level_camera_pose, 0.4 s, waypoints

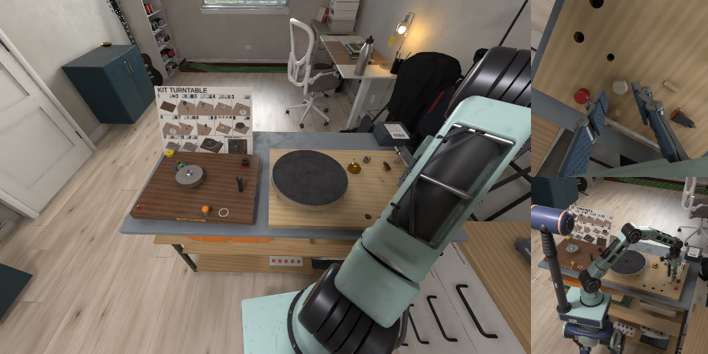R 523 557 465, 0 100 0, -72 0 70, 42. Base. Camera 641, 0 74 67, 100 0 0
R631639366500600500428500570042 B500500500

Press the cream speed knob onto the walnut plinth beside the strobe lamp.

R631644366500600500428500569042
